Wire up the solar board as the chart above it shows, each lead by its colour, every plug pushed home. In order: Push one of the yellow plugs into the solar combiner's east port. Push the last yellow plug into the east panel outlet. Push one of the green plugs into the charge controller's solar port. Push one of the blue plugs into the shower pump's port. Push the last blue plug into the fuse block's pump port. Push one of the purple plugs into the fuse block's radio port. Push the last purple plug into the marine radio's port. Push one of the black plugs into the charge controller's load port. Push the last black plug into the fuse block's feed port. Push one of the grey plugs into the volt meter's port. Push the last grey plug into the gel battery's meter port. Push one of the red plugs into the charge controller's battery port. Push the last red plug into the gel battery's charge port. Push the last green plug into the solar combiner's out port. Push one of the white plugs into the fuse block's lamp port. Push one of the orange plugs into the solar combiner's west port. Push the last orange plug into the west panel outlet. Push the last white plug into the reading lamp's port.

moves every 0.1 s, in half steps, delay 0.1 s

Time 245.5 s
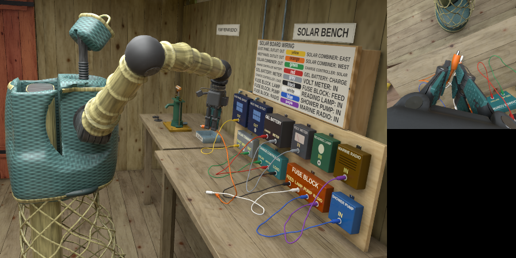C515 R524589620491600503533500594013e466516517

R510404486500462502500e542560482
R509404488500464502500e533538494
R507404489500464502500e515504508
R506402491500462500500e504480517
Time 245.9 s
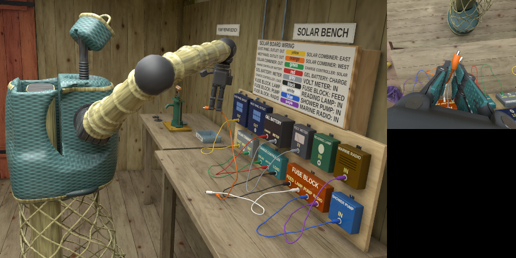C515 R527565616490599500502500600013e474529513

R506400493498462500500e500470523
R505400495498462500500
R506404500498464501500
R504404507500464502500
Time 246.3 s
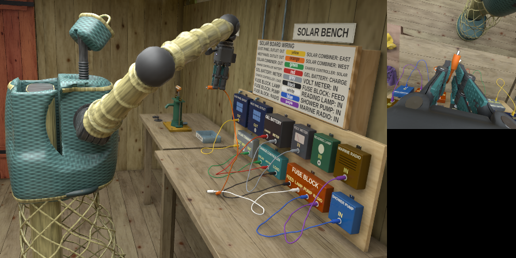C515 R528543614490599497474500596013e473521518

R499404518500462500500
R497406528498462500500
R494412542498464500500
R490420557500464500500e490434565
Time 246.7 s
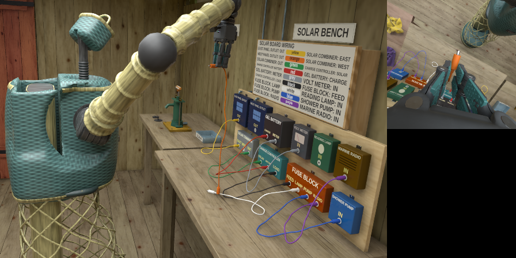C515 R528522620491599494447500585013e474511529

R486432571500464500500e482428572
R481446582500464500500e492442574
R483466591500462500500e506458574
R491488595500464500500e520472569
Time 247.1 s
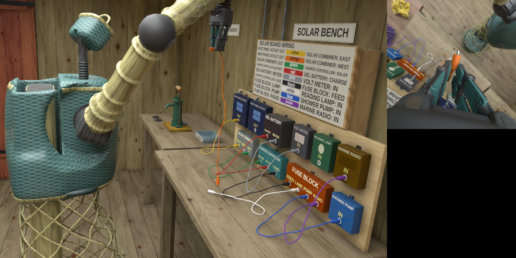C515 R525510634492599492428500569013e472500541

R496506596500464500500
R499514576500470500500
R498510539
R498502508
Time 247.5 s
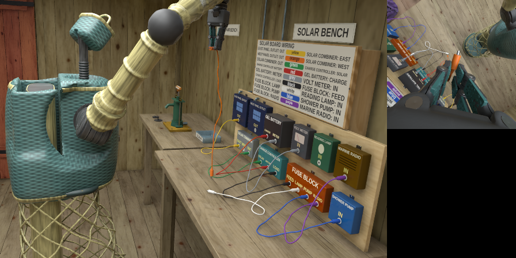C515 R524512653494599489414501550013e477495556

R500498494502500499500
hold
hold
hold
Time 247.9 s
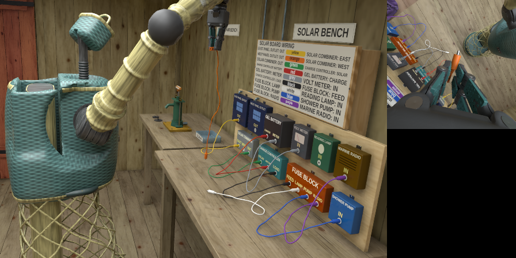C515 R524512652495599491413500550013e477496556

R498500501
hold
R498498501
R498498501
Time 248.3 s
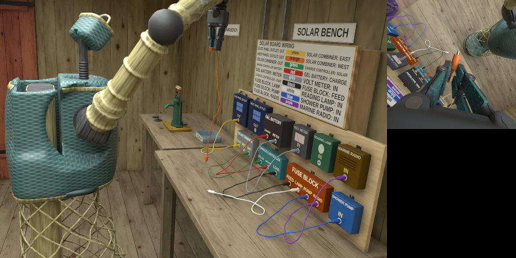C515 R524512652495599490414500550013e477495556

hold
hold
hold
hold
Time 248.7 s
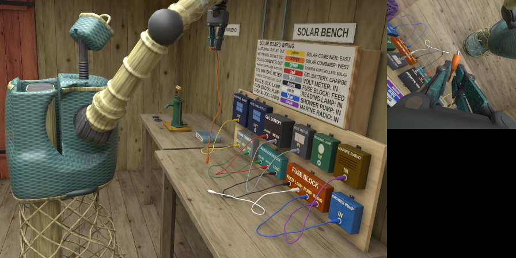C515 R524512652495599490414501550013e477495556

hold
R503520538500484500500
R506544574500468500500
R513558586500464502500
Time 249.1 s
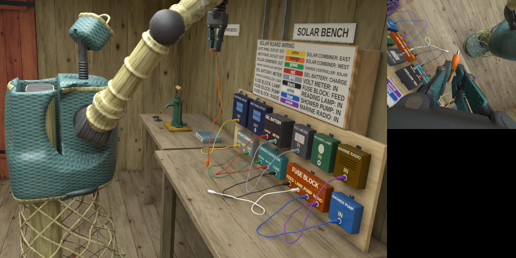C515 R524516660496599490408500539013e481496561

R513564580500464500500
R513566569502464500500
R512568565502462500500
R516570566502462500500
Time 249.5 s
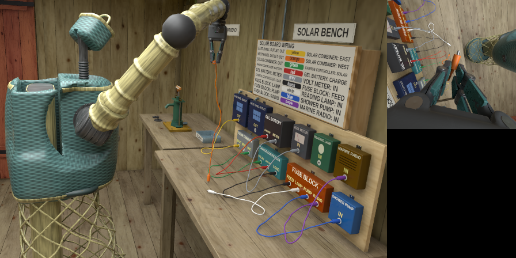C515 R527529674498599489401500516013e487498569

R516572568500464498500
R514572566500464498500
R513572563502464500500
R515574564502464500500
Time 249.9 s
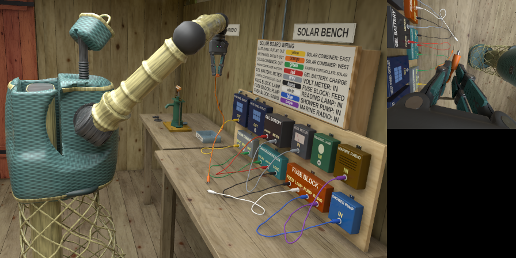C515 R530545689501599488401500487013e496503579

R515576562500464500500
R513578561500462500500
R512578559502462499500
R511578556502464499500
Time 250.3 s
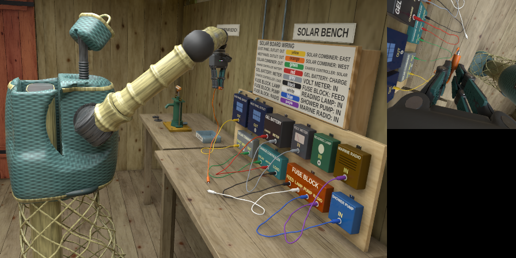C515 R534563703504599489409499459013e505510590

R509580554500464500500
R510582552500464500500
R510584552500464500500
R508582549502464499500
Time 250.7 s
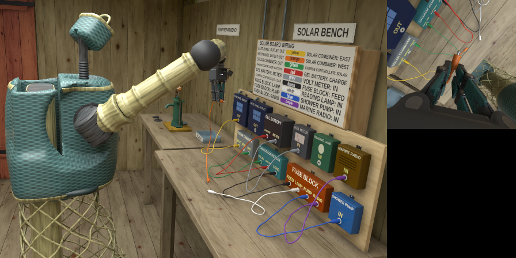C515 R536581715506599491423499436013e512518600

R508582549502464499500
R507584547502464500500
R507586547500462500500
R507586545500462498500
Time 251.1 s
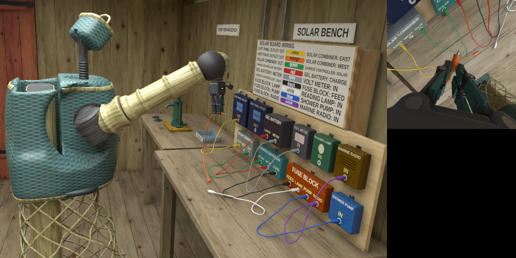C515 R538600725508599493445499417013e519529609

R506586543500464498500
R508586543502464500500
R513586545502464500500
R520586544500464500500
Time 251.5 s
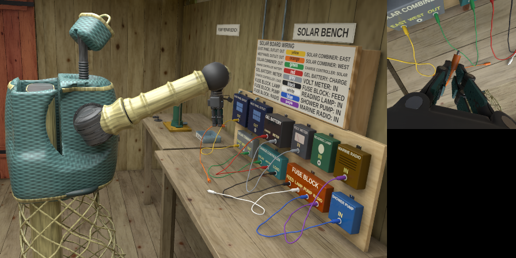C515 R539619735510599496470499404013e524540618

R524584543500464498500
R530580543502464499500
R537580540502464499500
R548576539500464498500
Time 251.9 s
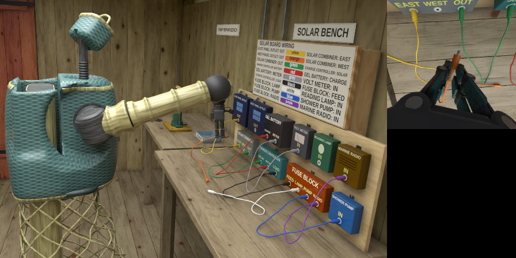C515 R546640746510599500502499400013e528556629

R555572537500464498500
R560564534500466498500
R561556528500470498500
R555542520500482498500
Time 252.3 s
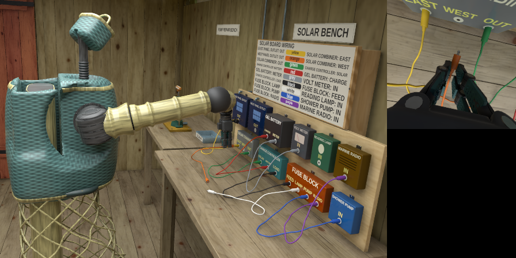C515 R557654753510599502525499403013e529567635

R542526515
R523510506
R508502500
hold
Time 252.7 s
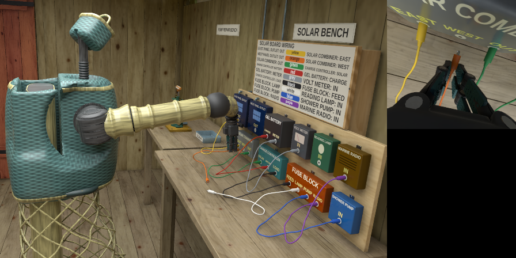C515 R564659756511599502530499405013e529574640

hold
hold
hold
R502498500
hold
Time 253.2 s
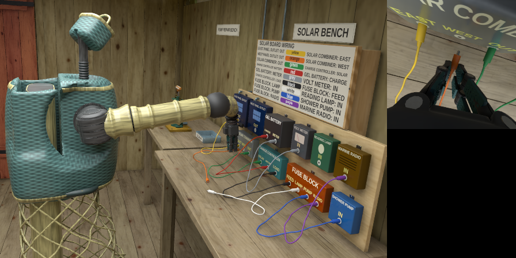C515 R565659756511599503530499405013e529573640

hold
hold
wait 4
R508498508
R516500517
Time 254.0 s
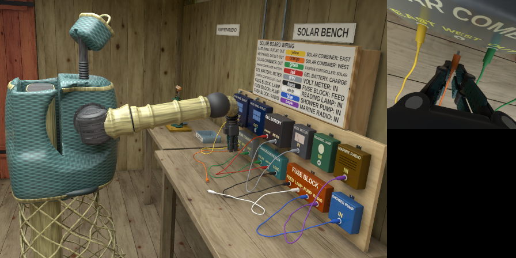C515 R565659756511599503530499405013e529573640

R519500515
R516500510
R514498503
R510498502
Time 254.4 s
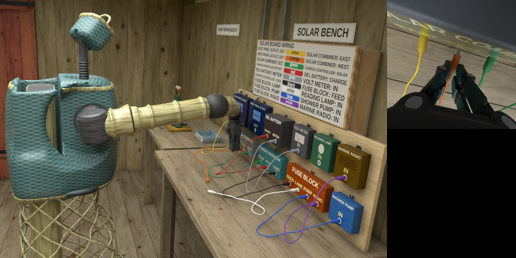C515 R569659759511599502530499405013e528576645

R510500502
R511500505
R516500504
R517500504
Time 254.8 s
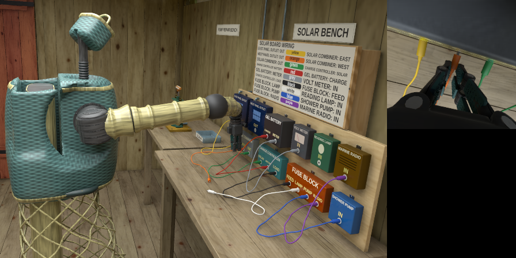C515 R571659759510599502530499405013e528577646

R514500503
hold
hold
hold
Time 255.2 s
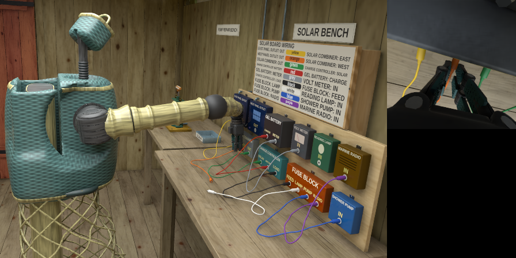C515 R572659760510599502530499405013e528577647

hold
hold
hold
hold
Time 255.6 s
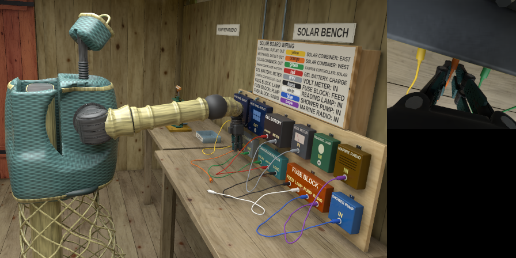C515 R572659760510599502530499405013e528577647

hold
hold
R510498502
R512498503
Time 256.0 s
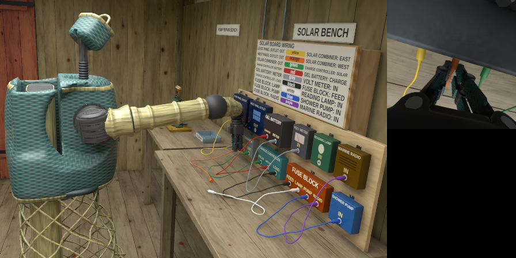C515 R572659760510599502530499405013e528577647

R514498503
R514498503503500497500
R508498502
R502500500
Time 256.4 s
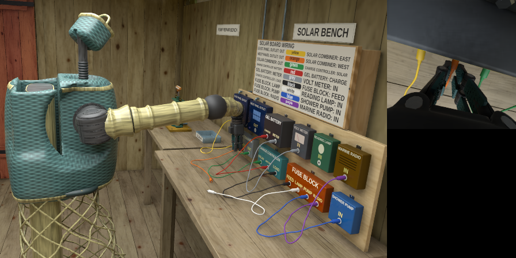C515 R572658760509600502530499405013e527577647

R500498500
R498498500
hold
hold
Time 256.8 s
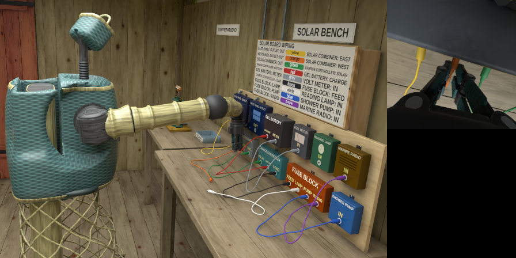C515 R572659760510599503530500405013e528577646

R498498500500500500540
hold
hold
hold
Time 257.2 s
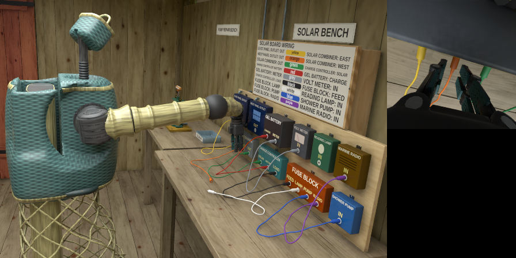C515 R572658759510599503530500405054e528577646

hold
hold
R481494493
R451486481
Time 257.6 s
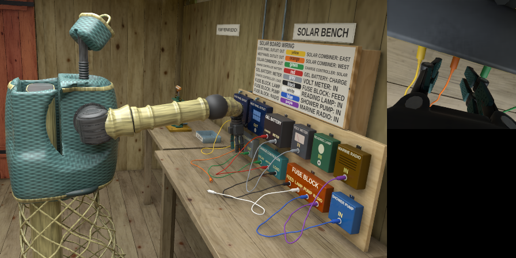C515 R570658759510599503530500405054e528576645

R433478471500508500500
R429476462500522500500
R430482451500540502500
R429484439500558502500
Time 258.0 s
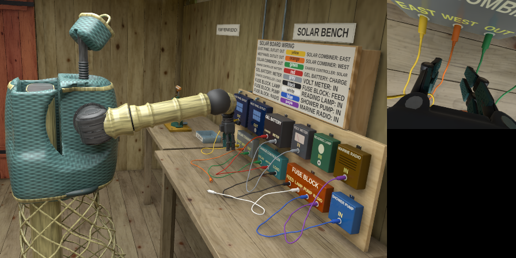C515 R555654751511599502514500401054e530567634

R432488427500568502500
R437490416500570502500
R449496409499570504500
R459502403499572504500
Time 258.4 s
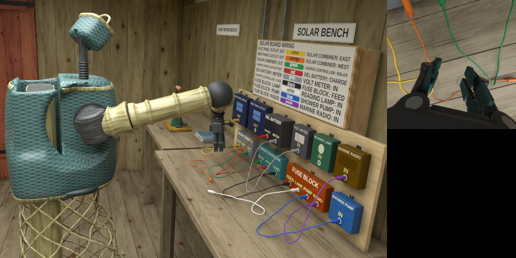C515 R543652735511599497469501405054e530559624

R468506399500572502500
R475508397500572502500
R478512398499572504500
R481516396499572504500
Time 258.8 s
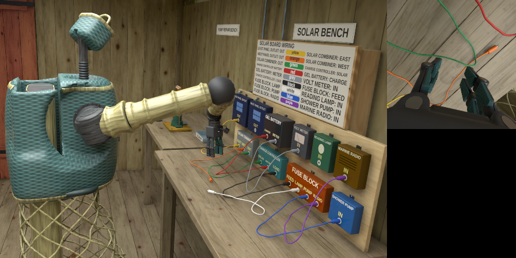C515 R535654710506599492420500440053e529552603

R480520400500570502500
R482522407500566500500
R484528424500556502500e495506439
R490532448498540501500e500514461
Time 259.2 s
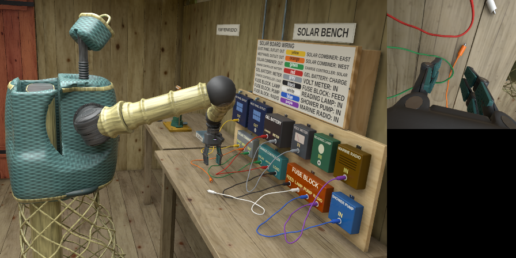C515 R531659690502600491401500485054e528551586

R495528472498524501500
R498512491
R499502498500502500500
hold
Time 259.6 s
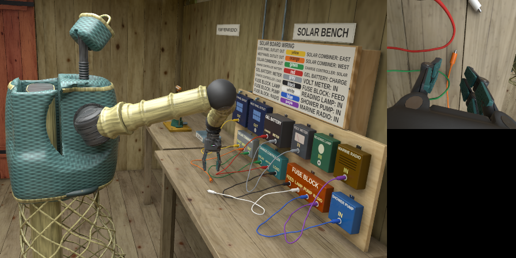C515 R531663686500600490400500495054e528552584

hold
R501498502
hold
hold
